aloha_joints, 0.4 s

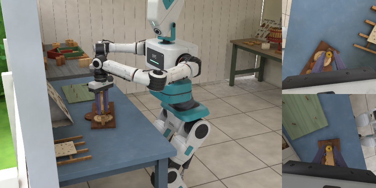R joints 90 36 -78 106 -87 101 -164, 430 -136 96, 0 0 -100, -81 58 0, 37. L joints 90 26 -78 79 -92 102 165, 532 141 96, 0 0 -100, 92 38 0, 37. Torso joints 284. Base. Camera 1038 1618 784, -41 -84 -36, -89 45 -1
[1.574, 0.461, -1.362, 1.380, -1.613, 1.777, 2.879, 0.29, 1.570, 0.628, -1.360, 1.849, -1.511, 1.769, -2.866, 0.29, 0.284, 0.000, 0.000, 0.000]

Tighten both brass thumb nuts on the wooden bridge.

[1.574, 0.461, -1.362, 1.381, -1.613, 1.776, 2.872, 0.00, 1.570, 0.627, -1.360, 1.849, -1.510, 1.770, -2.868, 0.00, 0.284, 0.000, 0.000, 0.000]
